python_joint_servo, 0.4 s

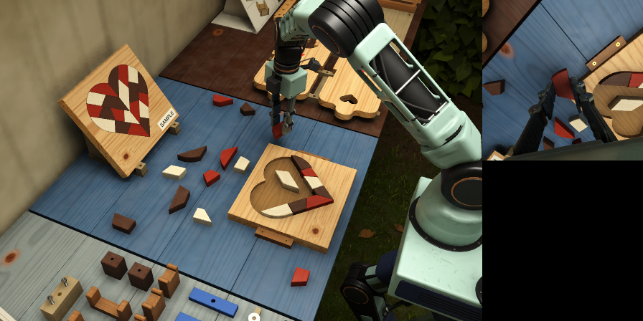R joints -7 45 -48 101 42 53 56, 471 -239 881, 1 0 -100, -89 45 -1, 31. Torso joints 339. Base. Camera 174 709 1735, 28 -64 -71, -91 -41 1
arm.servo_j([-0.115, 0.791, -0.846, 1.771, 0.735, 0.919, 0.984])
arm.gripper.move(0.031)
torso.move(0.339)
base.move(0.000, 0.000, 0.000)

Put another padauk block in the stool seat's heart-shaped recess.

arm.servo_j([-0.163, 0.607, -0.695, 1.944, 0.550, 0.783, 0.412])
arm.gripper.move(0.025)
